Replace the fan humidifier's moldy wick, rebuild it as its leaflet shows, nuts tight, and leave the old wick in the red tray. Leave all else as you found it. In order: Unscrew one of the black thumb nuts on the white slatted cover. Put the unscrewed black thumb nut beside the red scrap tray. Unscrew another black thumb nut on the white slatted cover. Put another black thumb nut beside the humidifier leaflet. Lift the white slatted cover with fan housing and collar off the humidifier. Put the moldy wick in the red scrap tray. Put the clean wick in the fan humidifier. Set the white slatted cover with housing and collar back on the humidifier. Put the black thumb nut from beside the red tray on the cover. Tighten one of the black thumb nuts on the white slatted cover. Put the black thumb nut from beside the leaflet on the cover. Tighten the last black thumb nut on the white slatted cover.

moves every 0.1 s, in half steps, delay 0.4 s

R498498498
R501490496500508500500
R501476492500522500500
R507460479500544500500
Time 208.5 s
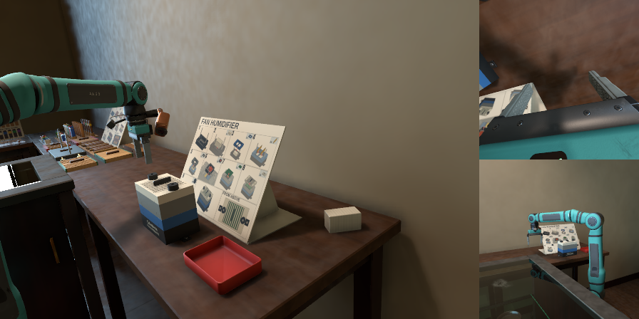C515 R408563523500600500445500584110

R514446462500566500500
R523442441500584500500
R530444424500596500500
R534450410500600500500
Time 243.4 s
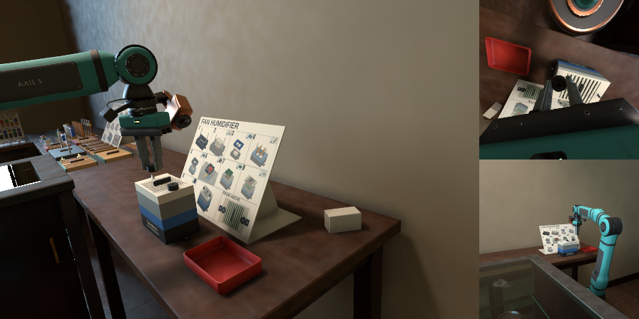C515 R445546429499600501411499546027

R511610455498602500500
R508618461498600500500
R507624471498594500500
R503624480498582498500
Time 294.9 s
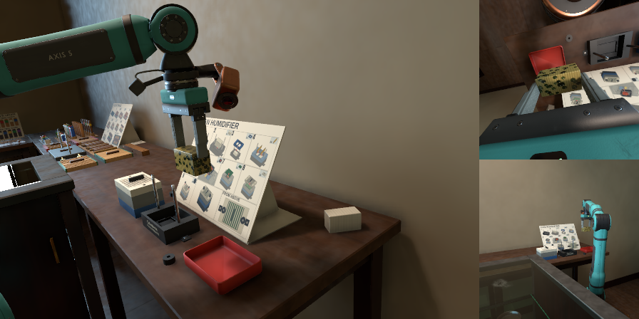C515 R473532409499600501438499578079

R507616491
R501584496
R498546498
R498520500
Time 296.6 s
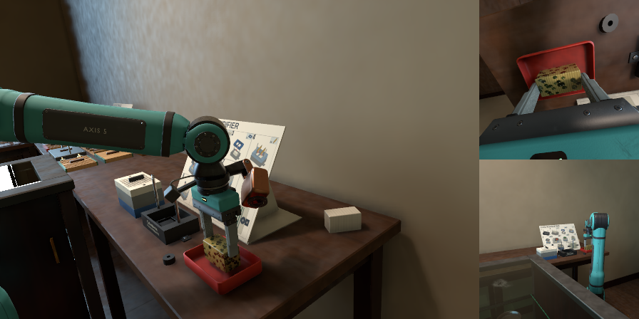C515 R482584401500600500438500578079

hold
R498498500500502500512
hold
hold
hold
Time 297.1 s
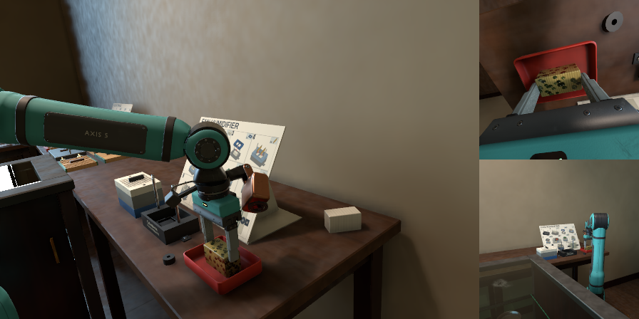C515 R483586401500600500438500578079

hold
hold
R498480502
R500456502
R507422505500506500500
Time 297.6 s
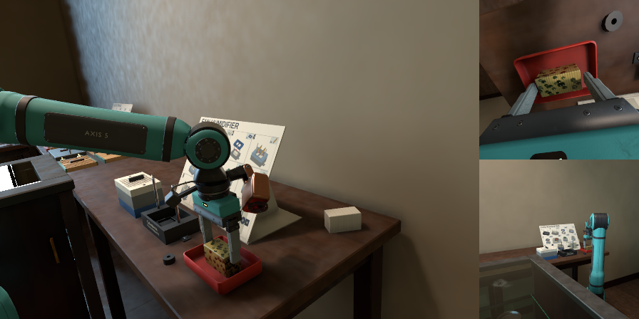C515 R483586401500600500438500579091

R523396508500516500500
R550386518500538500500
R577390526500560502500
R604408534500576502500
R622428539500584502500
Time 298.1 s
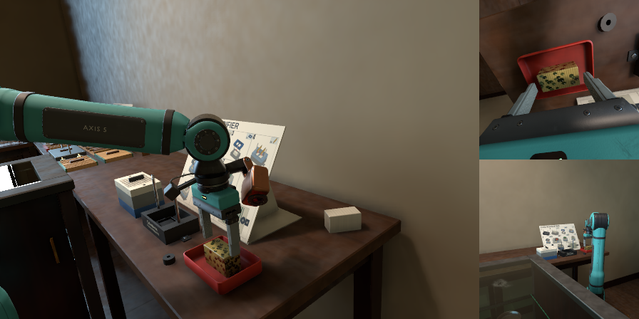C515 R483582401500600500438500579091

R631450542500588502500
R636466547499590504500
R640480548499588504500
R642492550500588502500
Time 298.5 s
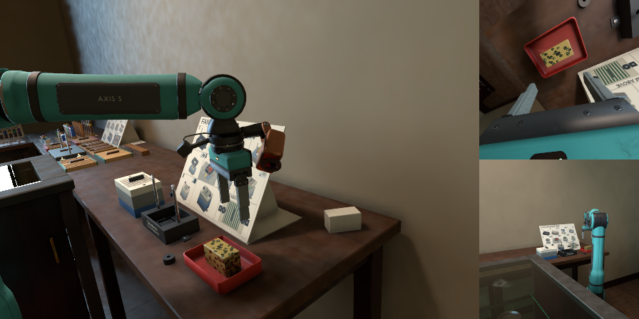C515 R494562405499600500464500593091

R642504550500586502500
R639512554502586500500
R637522555502586502500
R635532557502586500500
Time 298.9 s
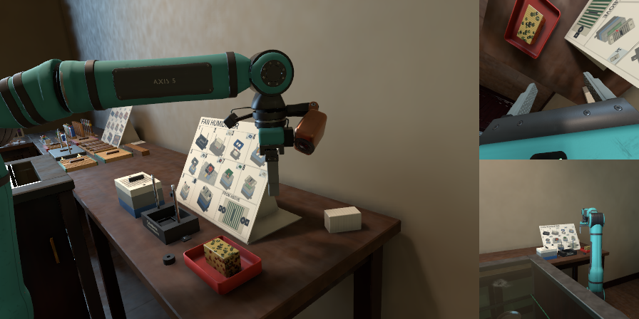C515 R517555413497600501514500599091

R633544559502586500500
R624556560502586500500
R605568555502582500500
R582576545502574500500
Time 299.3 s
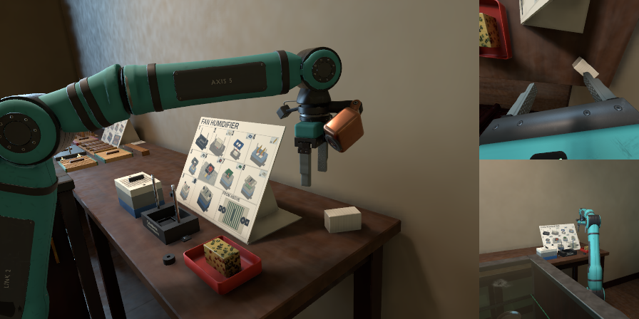C515 R540556421497600502560500580091

R548570530502552500500
R522556514502530498500
R503534505
hold
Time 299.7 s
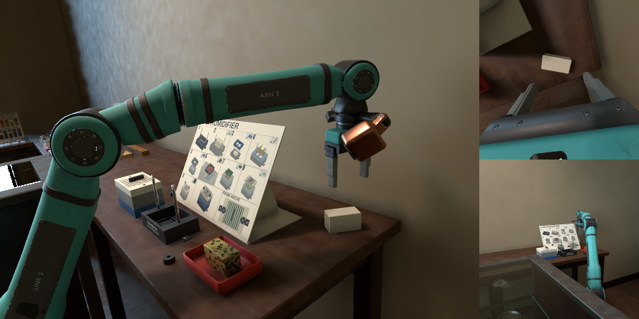C515 R562565431498600505591500541091

hold
R498498500500500500500
hold
hold
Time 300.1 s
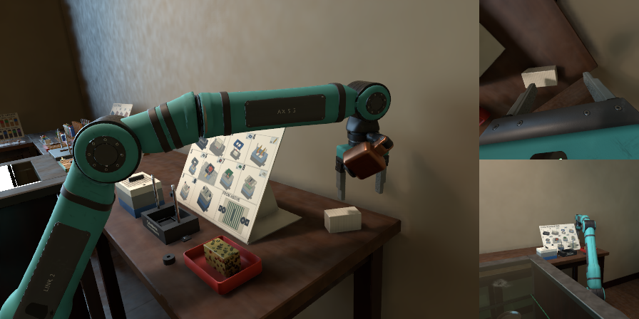C515 R568576435499600506598500519091

R490486500498504500500
R478474499496506499500
R454468495494510499500
R437472490492512499500
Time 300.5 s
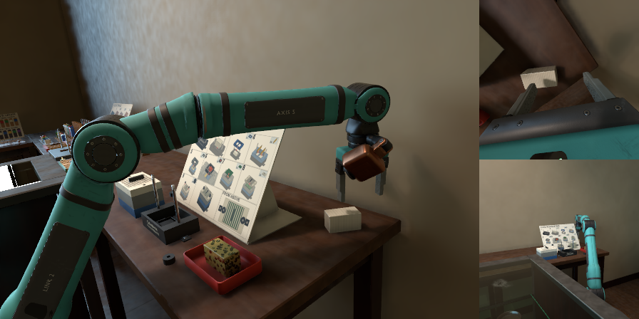C515 R568577435499600506598500518091

R437488488492514499500
R451506492492512499500
R472522496
R488528500
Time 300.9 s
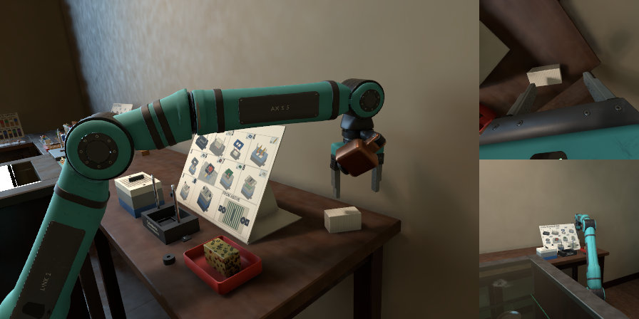C515 R565574434499600505599500516091

R494518501
hold
hold
hold
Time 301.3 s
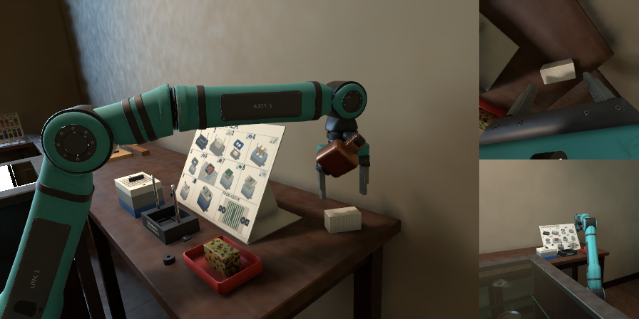C515 R557575433500600500600500508091

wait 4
R498496502
hold
hold
R496518499
R496538499
R496554499
R498552500
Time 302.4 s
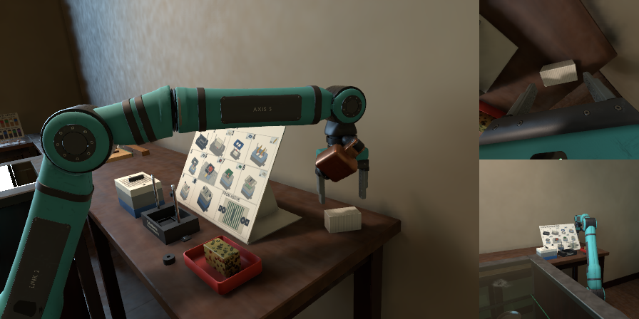C515 R557577433500600500600500508091

R498534500
hold
hold
hold
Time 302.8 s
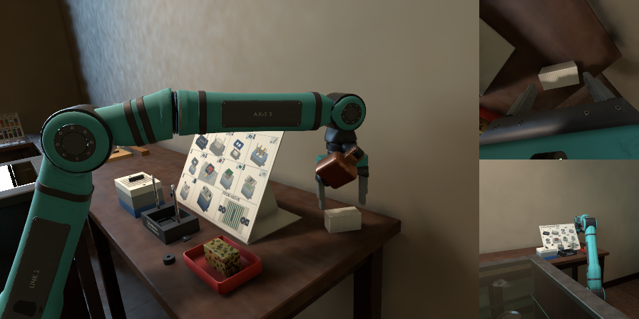C515 R556582433500600500600500508091

R498496502500500500497
R498498502500500500496
R498498502500500500497
hold
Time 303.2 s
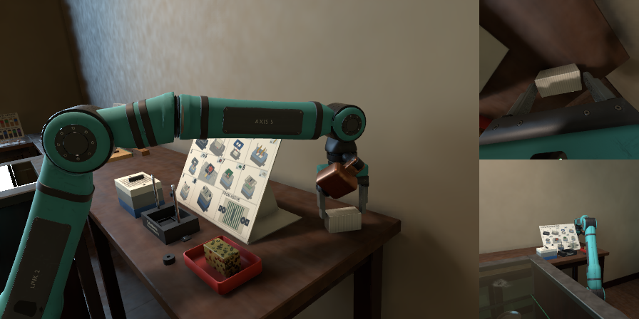C515 R557587433500600500600500508091

R496496499500500500497
hold
R496496499500500500497
hold
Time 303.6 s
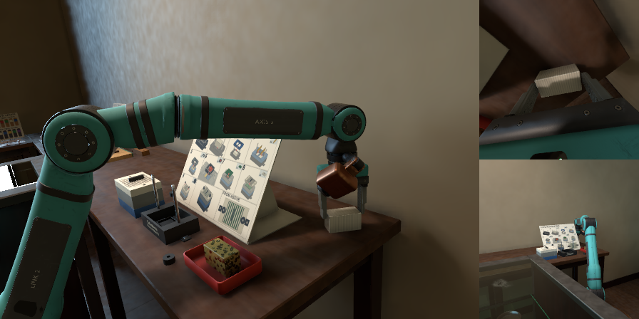C515 R557587433500600500600500508084

R498496502500500500497
hold
hold
hold
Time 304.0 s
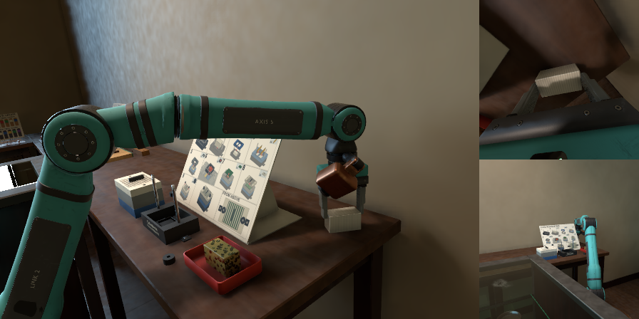C515 R556587433500600500600500508079

R498476500
R496450497
R493410493500496500500
R488382488500488500500
R477360480500476500500
R465352474500466498500
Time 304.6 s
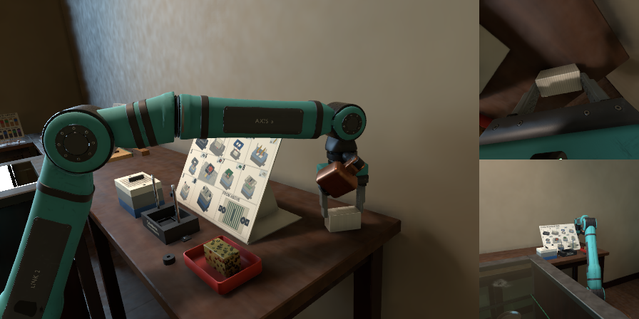C515 R557585433500600500600500508078

R450352470500456500500
R434356470500448500500
R417364475500442500500
R402372481500438500500
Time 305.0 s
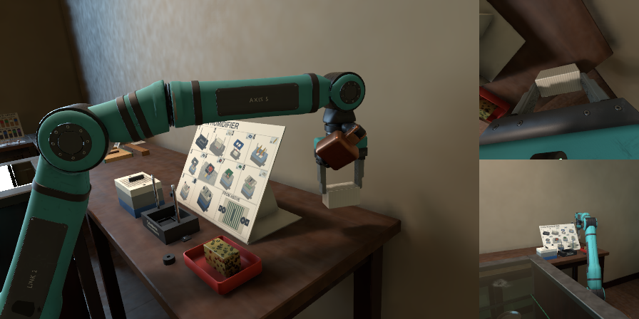C515 R554566430500600500599500517078

R388382489500436500500
R377394495500434500500
R368408504500432500500
R360418513500430500500
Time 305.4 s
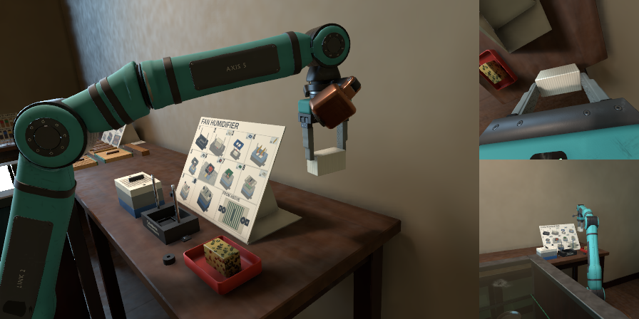C515 R544543425500600500589500546078

R355430522500430500500
R352440528500430500500
R349452534500430500500
R346464539500430500500
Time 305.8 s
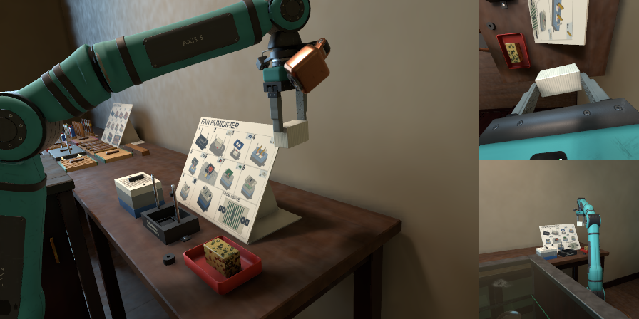C515 R526527425500600500569500573078

R345474545500430500500
R346486551500430500500
R350498556500430502500
R351512558500430502500
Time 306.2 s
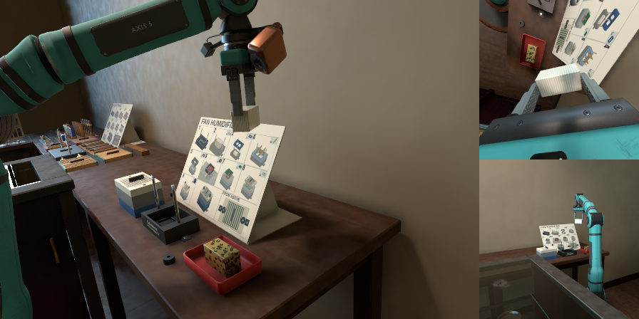C515 R499516429500600500529500596078

R355530559502430502500
R361546560502430500500
R376572558502434500500
R393594554502442500500
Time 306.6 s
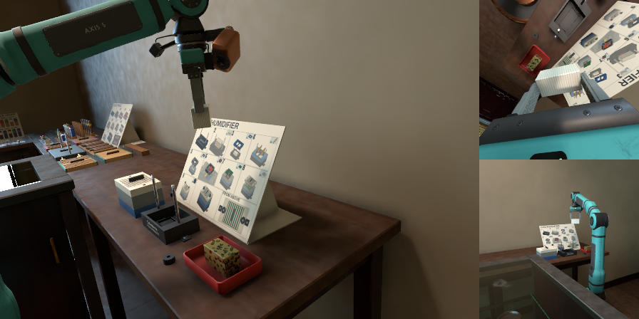C515 R473514438500600499488501599078

R419620542502460502500
R443638532
R469650517502492500500
R484654510
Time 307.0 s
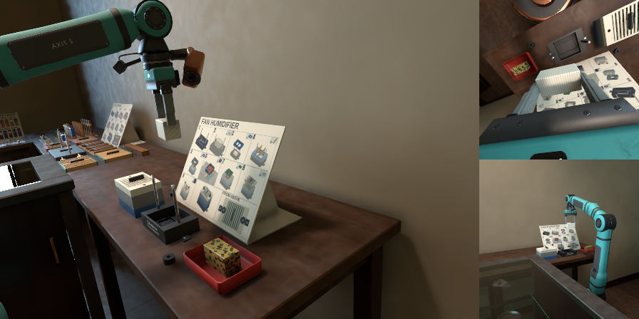C515 R453521446501600499453501589078

R495650503
R498640500
R500626498
R498612498
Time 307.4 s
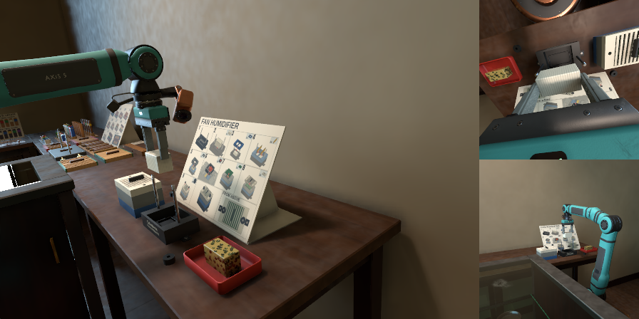C515 R442546453500600500438500579078

R498590498
R498568500
R498538500
hold
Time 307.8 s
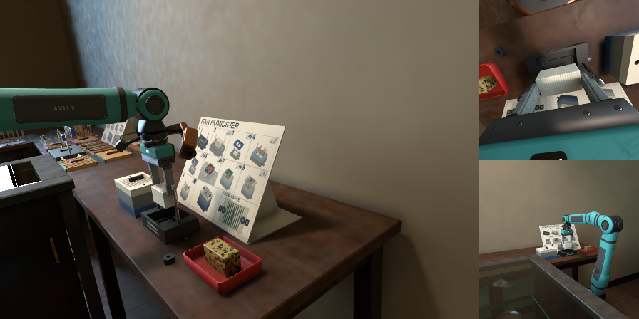C515 R442570453500600500438500578078

hold
R498498498
hold
hold
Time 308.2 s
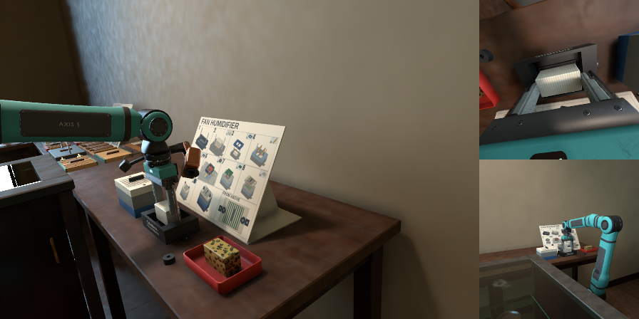C515 R442581453500600500438500579078

hold
hold
R500498498
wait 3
R498506500
R498514498
R498520498
R498518498
